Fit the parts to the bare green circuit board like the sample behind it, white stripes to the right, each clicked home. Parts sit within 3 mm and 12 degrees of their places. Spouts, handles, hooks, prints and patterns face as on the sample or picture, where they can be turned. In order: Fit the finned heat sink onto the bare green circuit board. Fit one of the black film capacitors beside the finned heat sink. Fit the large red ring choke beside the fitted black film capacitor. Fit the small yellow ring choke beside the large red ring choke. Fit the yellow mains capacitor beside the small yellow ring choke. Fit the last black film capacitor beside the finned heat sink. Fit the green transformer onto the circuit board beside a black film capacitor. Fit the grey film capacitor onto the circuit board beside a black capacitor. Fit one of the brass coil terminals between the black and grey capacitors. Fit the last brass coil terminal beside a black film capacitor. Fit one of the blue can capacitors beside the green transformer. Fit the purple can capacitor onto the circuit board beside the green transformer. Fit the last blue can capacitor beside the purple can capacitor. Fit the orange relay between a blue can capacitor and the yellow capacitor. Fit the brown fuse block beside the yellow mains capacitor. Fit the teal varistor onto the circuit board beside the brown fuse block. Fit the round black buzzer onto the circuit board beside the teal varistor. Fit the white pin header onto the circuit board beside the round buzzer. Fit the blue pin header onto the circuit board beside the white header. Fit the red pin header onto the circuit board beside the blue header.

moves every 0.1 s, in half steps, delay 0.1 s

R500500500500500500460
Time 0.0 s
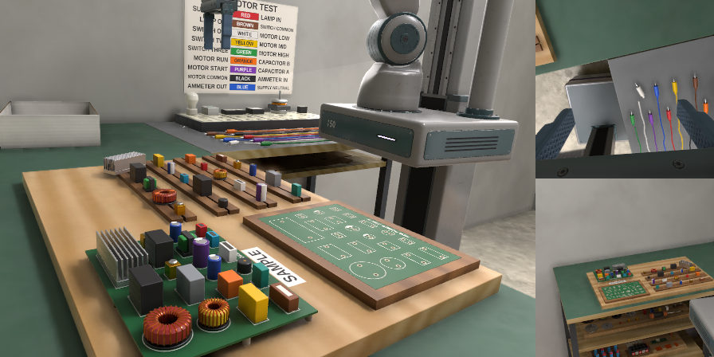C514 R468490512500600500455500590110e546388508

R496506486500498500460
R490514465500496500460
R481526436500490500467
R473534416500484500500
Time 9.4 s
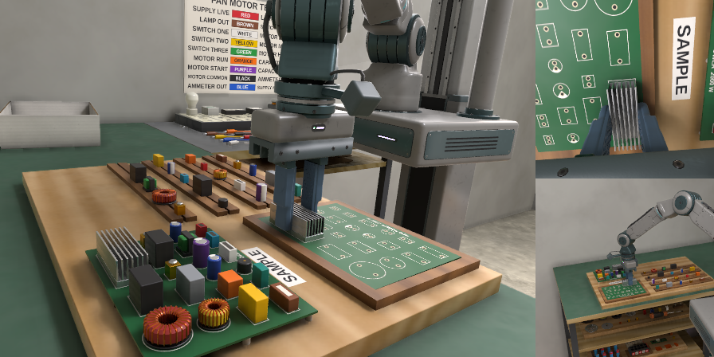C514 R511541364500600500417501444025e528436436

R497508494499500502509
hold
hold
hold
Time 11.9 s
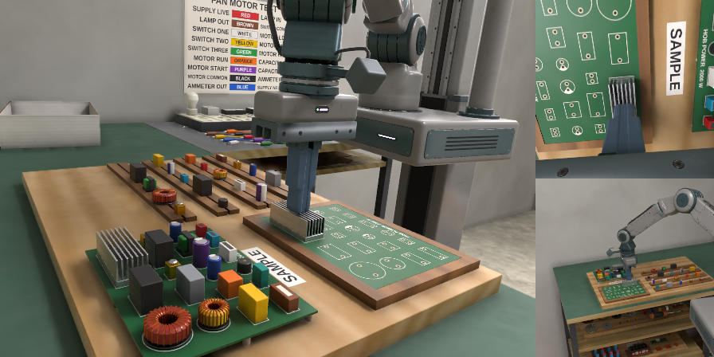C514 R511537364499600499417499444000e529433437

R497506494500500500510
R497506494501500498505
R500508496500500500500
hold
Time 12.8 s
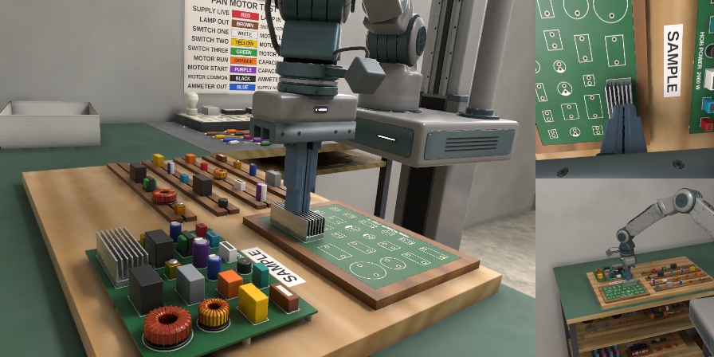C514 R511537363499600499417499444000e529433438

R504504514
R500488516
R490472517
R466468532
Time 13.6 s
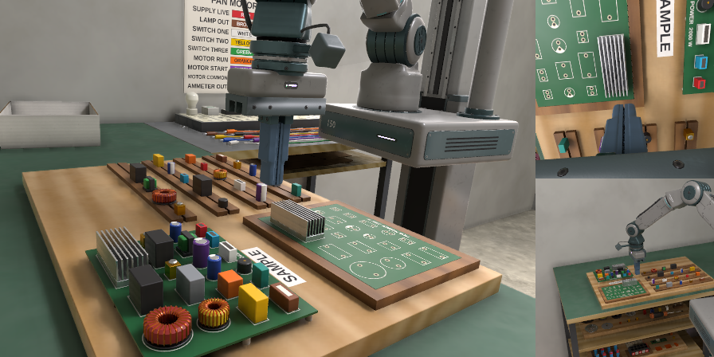C514 R499531377499600499417499444000e523425449

R419502576
R428508567502500501500
R441514556
R461522538
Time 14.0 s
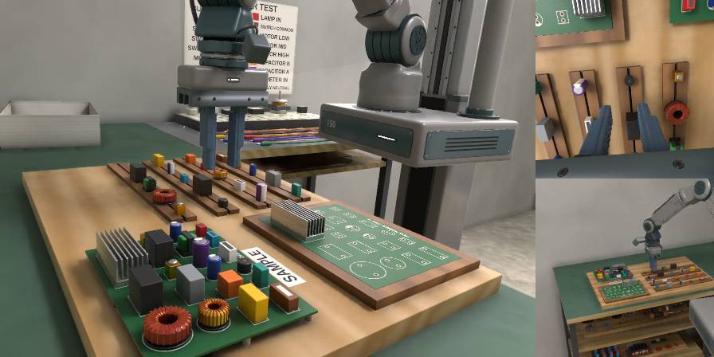C514 R483532392500600500417500444027e515423457

R478524522
R491518509
hold
hold
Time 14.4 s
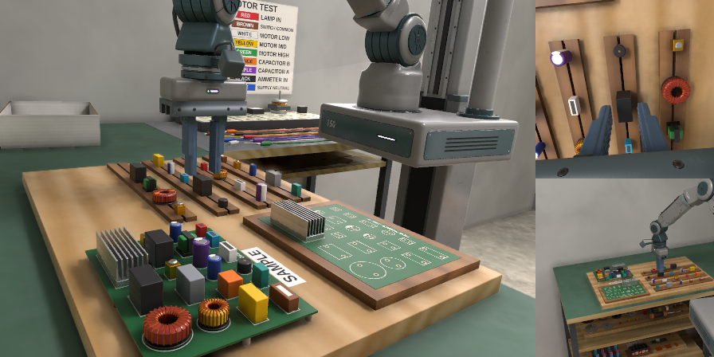C514 R479536396500600500417500444027e513425458

hold
R500514500
R501528503
R501532503
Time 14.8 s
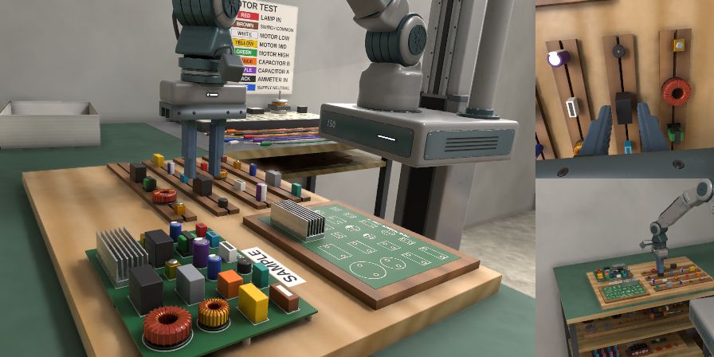C514 R479539396499600500417500444027e513426457

R500526500
R500514500
hold
hold
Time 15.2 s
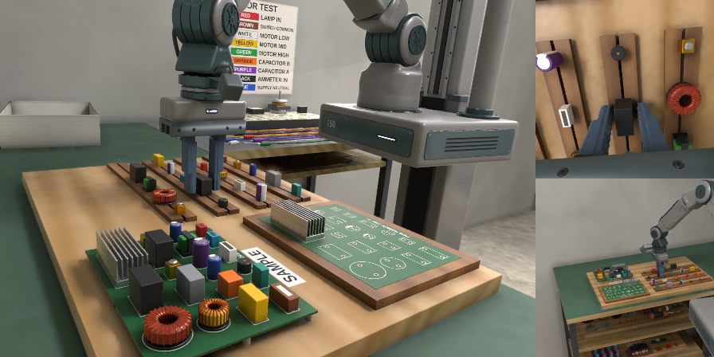C514 R479542396500600500417500444027e512428456

R500500500500500500473
hold
hold
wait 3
R501476498
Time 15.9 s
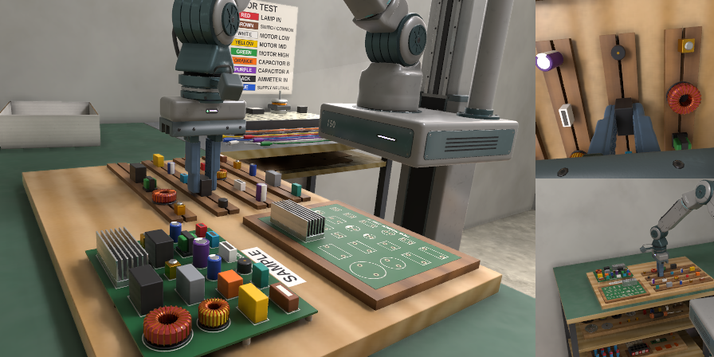C514 R479542396499600500417500444016e512428456

R505452496
R517438482
R534446464
R555466439
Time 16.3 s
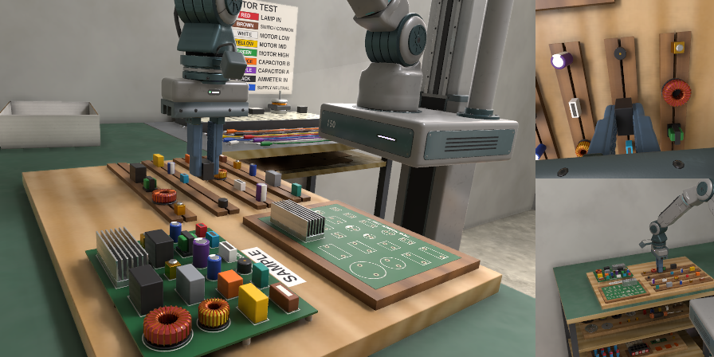C514 R481533394499600500417500444016e516423457

R570486424
R577496415
R579500416
R579500416
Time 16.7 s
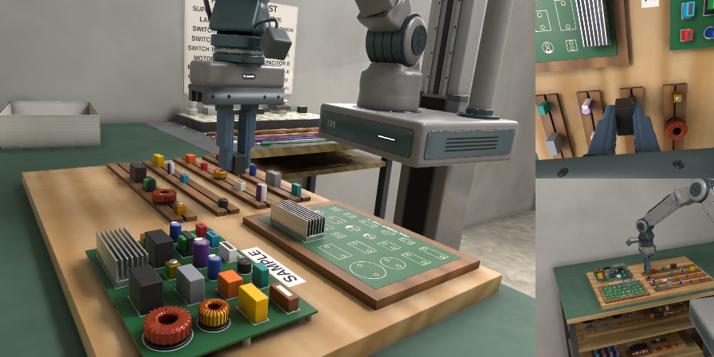C514 R495530378500600500417500444016e523426447

R576500417
R573502419
R569504426
R557508438
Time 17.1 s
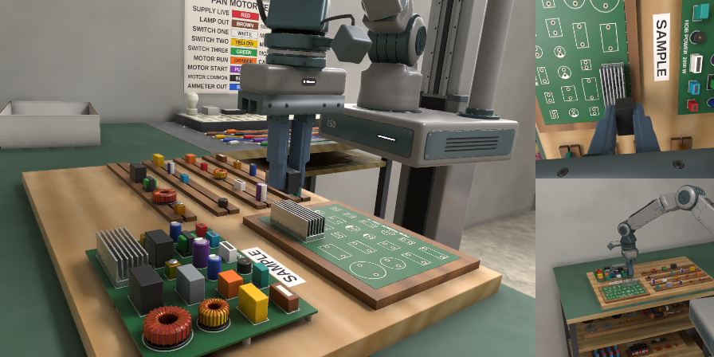C514 R511530361500600501417500444016e531433436

R545510452
R529514468
R518514480
R508510490
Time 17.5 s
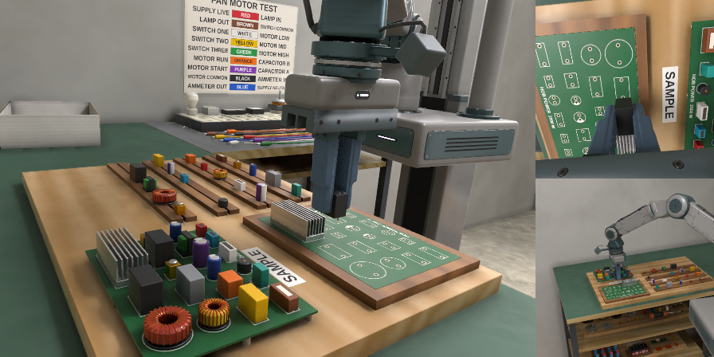C514 R519533352500600501417500444016e535439431

hold
R499500502
hold
R500502500
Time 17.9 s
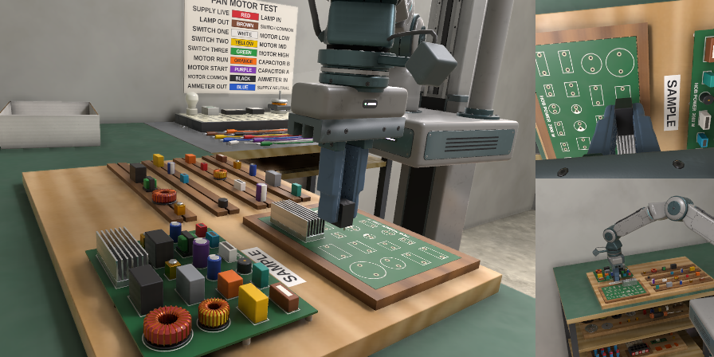C514 R520534351500600500417500444016e536439430

R500510500
R502522501
R502526501
R503524499
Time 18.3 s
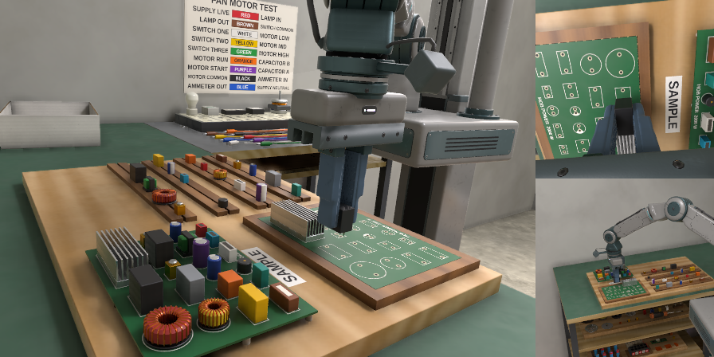C514 R520537351500600500417500444016e535441430

R500520500
R500518500
R500514500
R500510500
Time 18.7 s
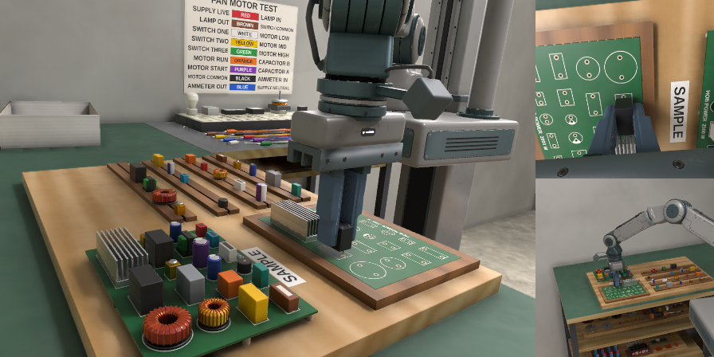C514 R520541351500600500417500444016e535443429

hold
hold
R500516500
R500530500
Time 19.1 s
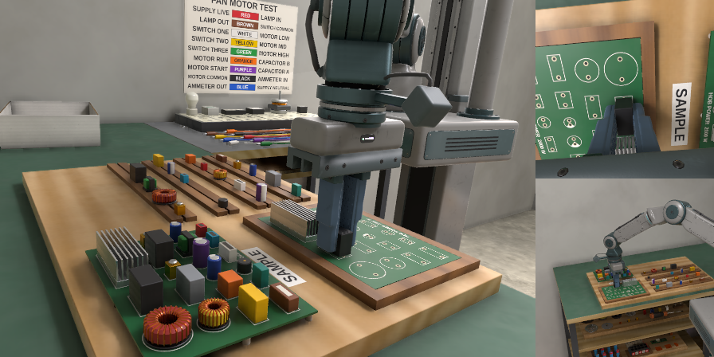C514 R520541351500600500417500444016e535444428

R500542500
R500552500
R500552500
hold
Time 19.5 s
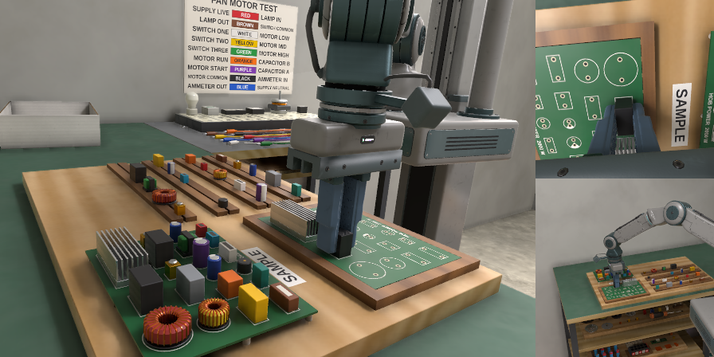C514 R520542351500600500417500444016e535445428

hold
R500528500
R500506500500500500510
R500502500500500500509
R500500500
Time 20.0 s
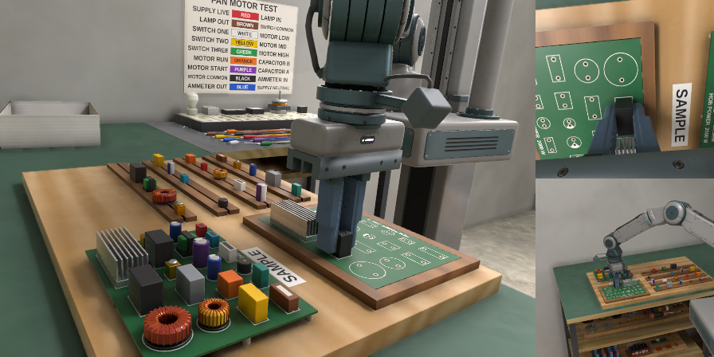C514 R520542351500600501417500444026e535444428

hold
hold
hold
R499476502
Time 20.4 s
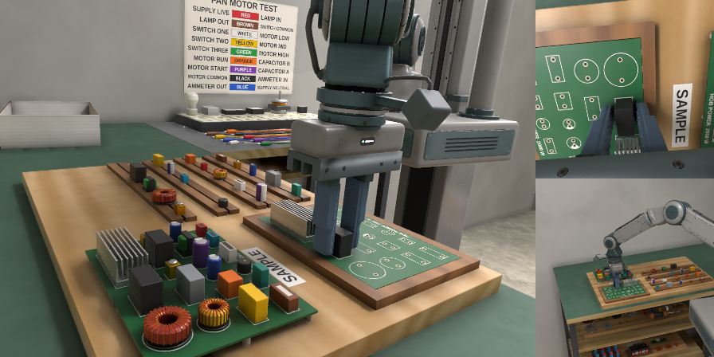C514 R520542351500600500417500444025e535444428

R499456502
R496448503
R492458507
R471470518
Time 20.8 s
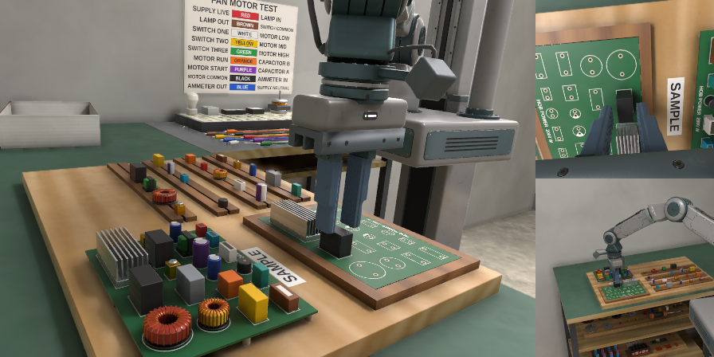C514 R520534351500600500417500444025e536438431

R447482534
R424492549
R411498556500500500517
R407500560
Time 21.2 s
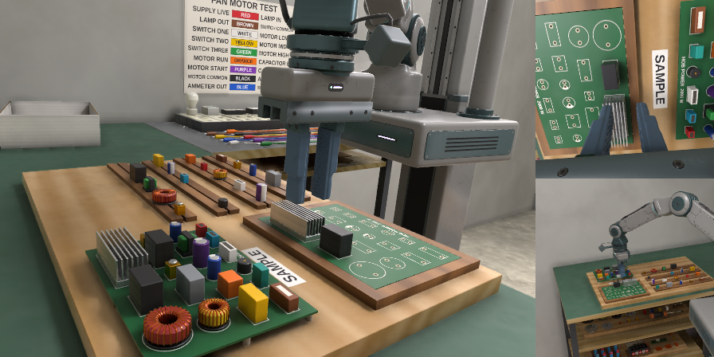C514 R508531359500600500417500444025e528434437

R407500560
R407502560501500498500
R407502560
R408502558
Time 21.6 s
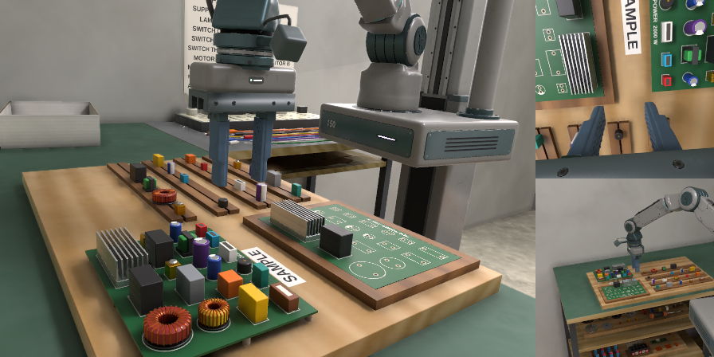C514 R489531371500600500417500444042e519433445

R412502554
R424508547
R439516539
R460522526
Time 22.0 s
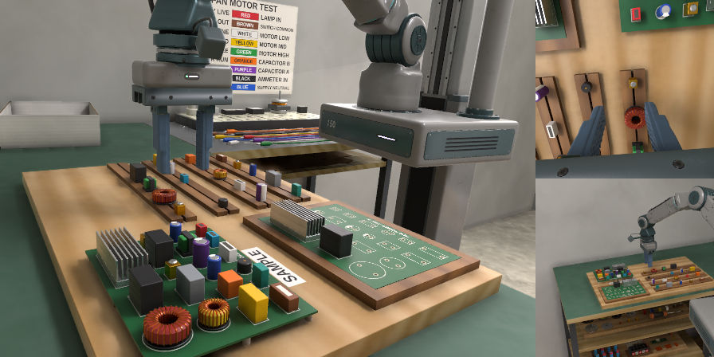C514 R472532382500600500417500444042e511436451

R479522513
R490516506
hold
R500500500
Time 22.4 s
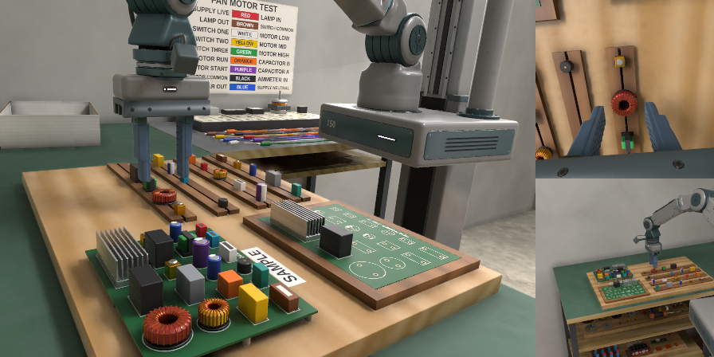C514 R467536385500600500417500444042e509438452

hold
hold
hold
R501518503
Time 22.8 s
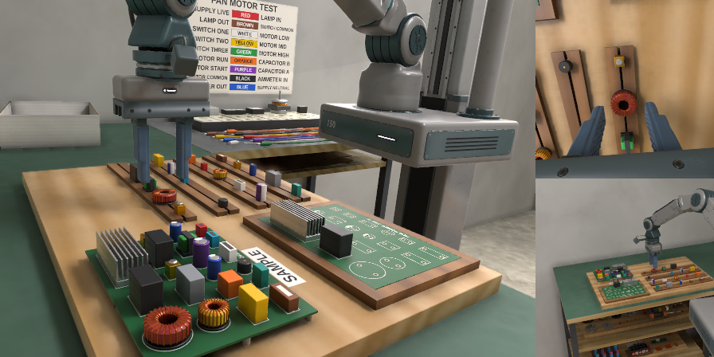C514 R467536385500600500417500444042e510438451

R501534503
R501540503
R502530501
R502518501
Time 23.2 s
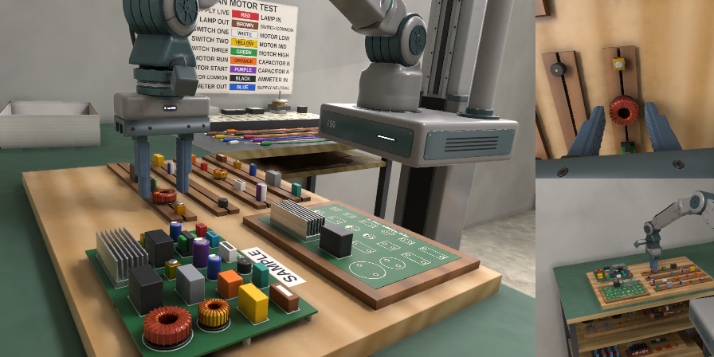C514 R468542385500600500417500444042e508441450

hold
hold
R500500500500500500460
R500500500500500500460
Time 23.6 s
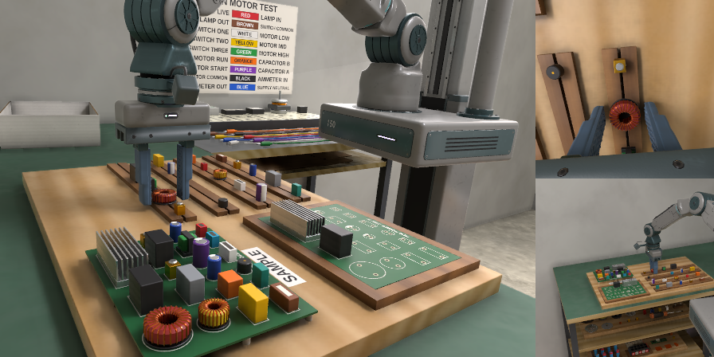C514 R468543385500600500417500444037e508441450

R500500500500498500463
hold
hold
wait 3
R500476500
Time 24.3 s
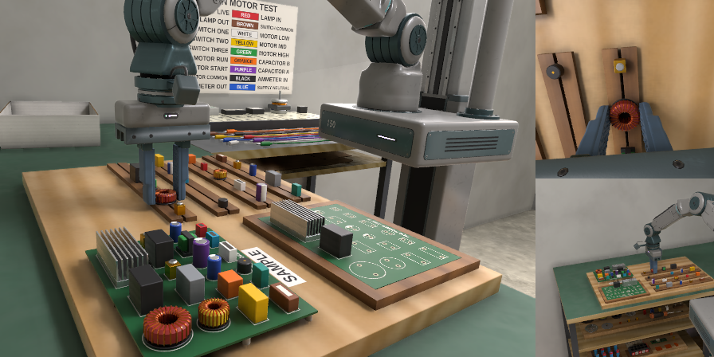C514 R468543385500600500417500444031e508441450

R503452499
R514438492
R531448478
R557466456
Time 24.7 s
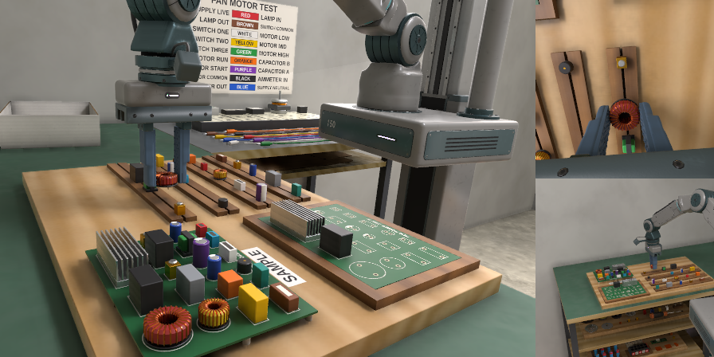C514 R469534384500600500417500444031e511436451

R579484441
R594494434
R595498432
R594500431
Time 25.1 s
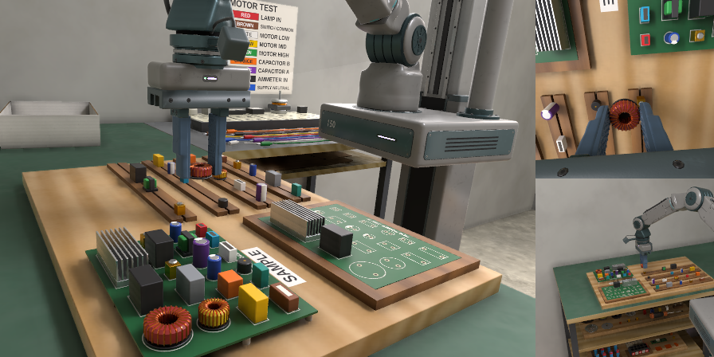C514 R486531372500600500417500444032e520435443

R594500431
R596500430
R595500432
R590502433
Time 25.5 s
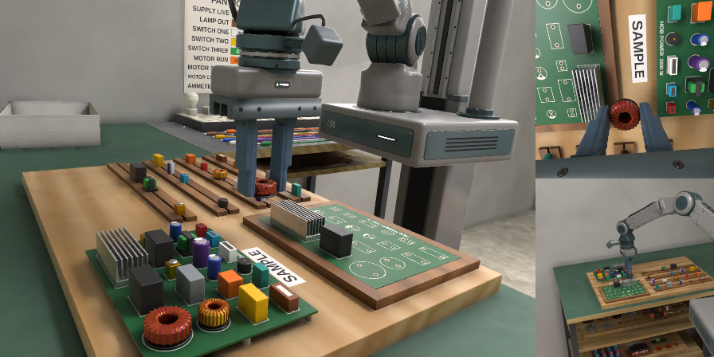C514 R506531357500600501417501444031e530439434

R583502437
R572506449
R557510459497500501500
R538514473
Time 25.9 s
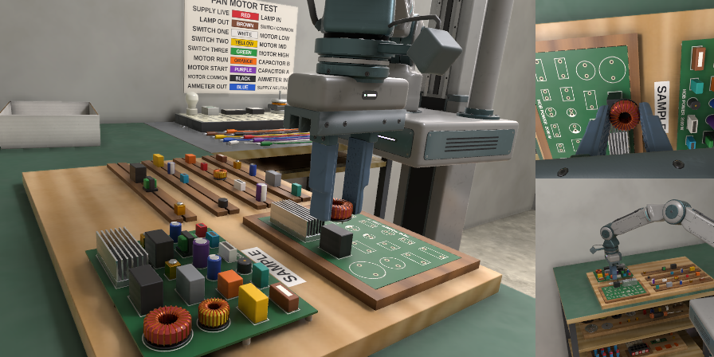C514 R522532345500600501417501444031e539445426

R523516483
R509510491500500500500
hold
hold
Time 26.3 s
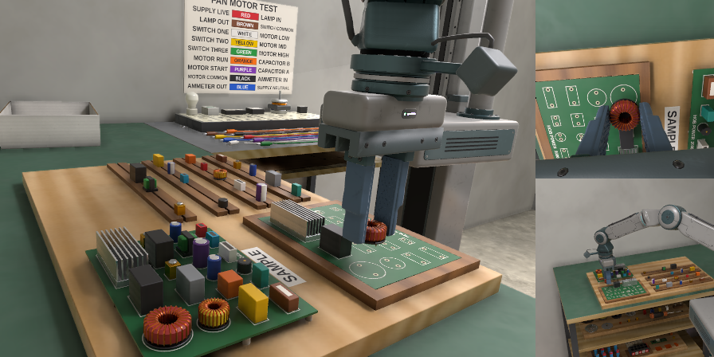C514 R526535342500600500417500444031e541447424

hold
hold
R502510501
R503522499
R503528499
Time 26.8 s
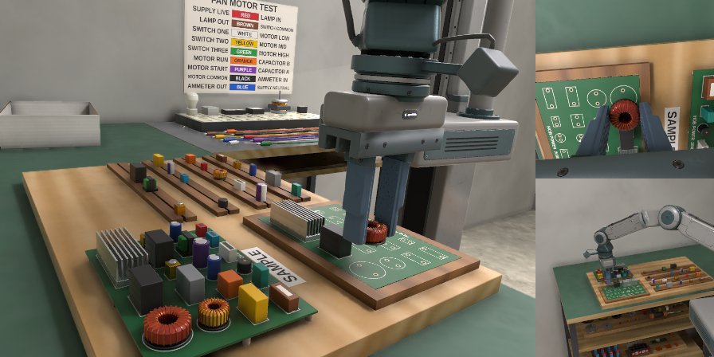C514 R526536342500600500417500444031e541448424

R501524498
R501520498
R501518498
R500514500
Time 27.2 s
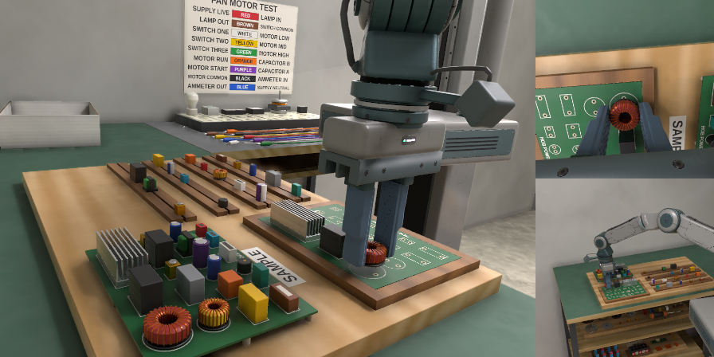C514 R527541341500600500417500444031e541452423

R499510502
hold
hold
R500518500
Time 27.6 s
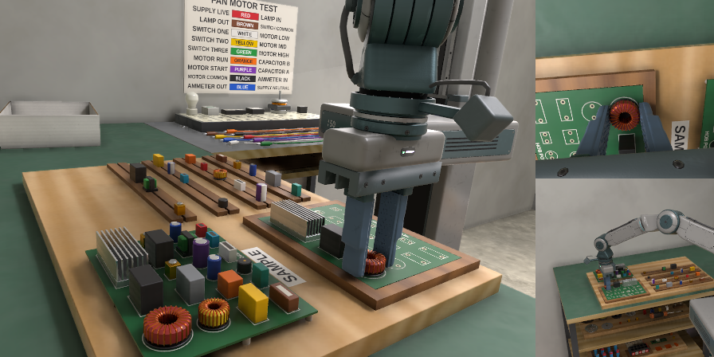C514 R527542341500600500417500444031e541452423

R502530501
R500542500
R500554500
R500556500
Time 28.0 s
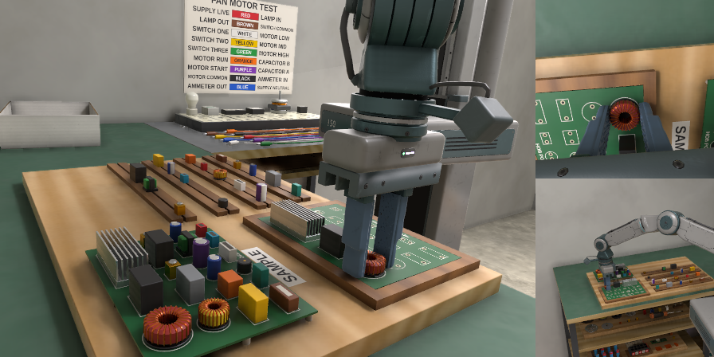C514 R527543342500600499417500444031e541454422

hold
R500556500503500499500
R497506494500500500500
hold
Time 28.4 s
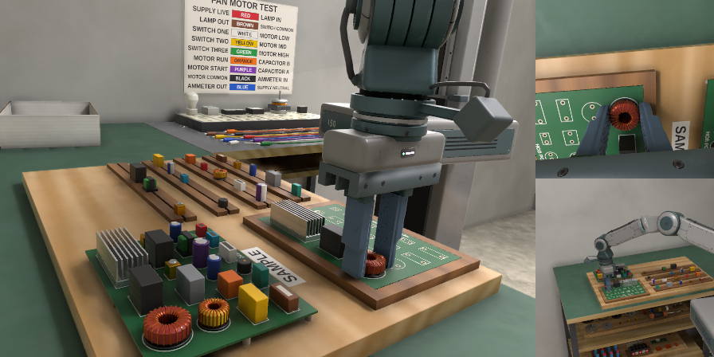C514 R527543341500600500417500444031e541453422

R498506495500500500500
hold
hold
R497506496
R499504497
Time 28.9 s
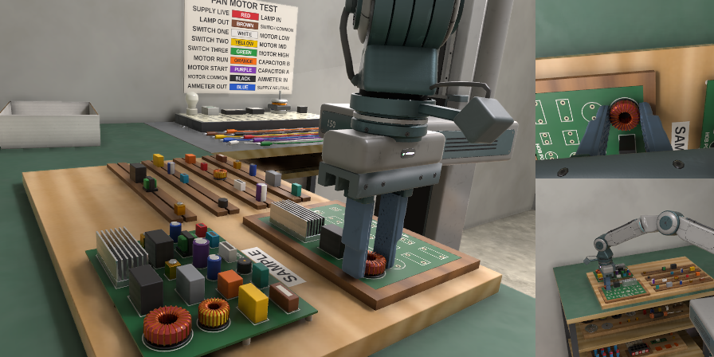C514 R527543341500600500417500444031e541453423

R498504499
R499502502
hold
hold
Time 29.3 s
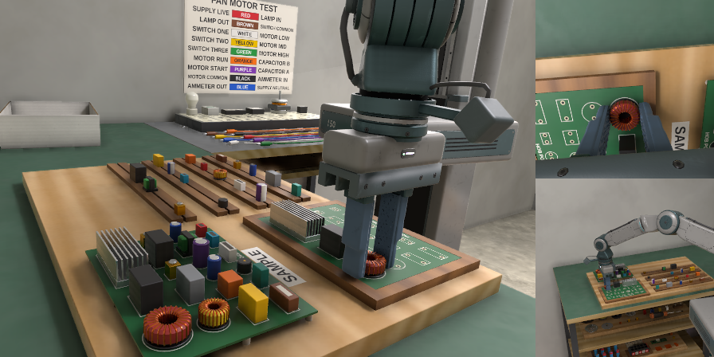C514 R527543341500600500417500444031e541452423

R500502500500500500510
hold
hold
hold
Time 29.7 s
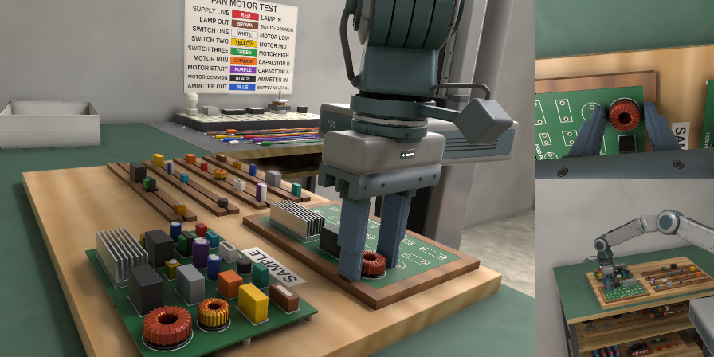C514 R527543341500600500417500444041e541452423

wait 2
R499478502
R499456502
R498446503
R495454513500502500500
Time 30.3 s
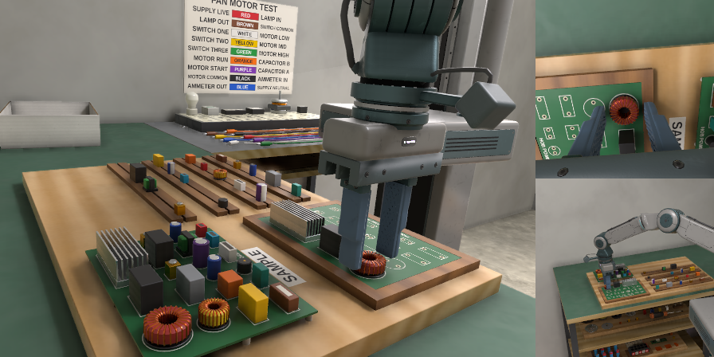C514 R527537341500600499417499444041e541448424

R481466535500514500500
R467478559500526500500
R455490576500540500500
R452496581500550500492
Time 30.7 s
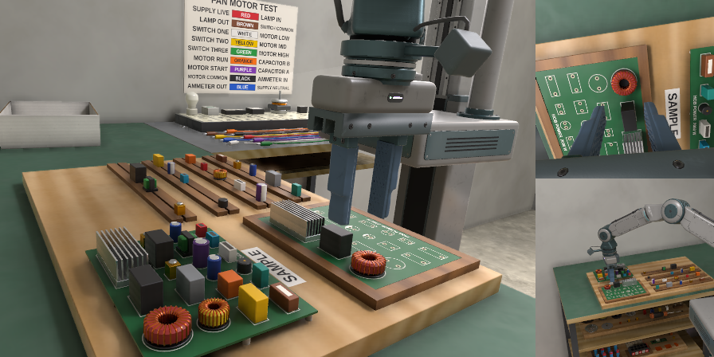C514 R522531350500600499411499454041e537436431

R452500586501554498500
R452500586501554498500
R452500586500554500500
R453500584502554501500
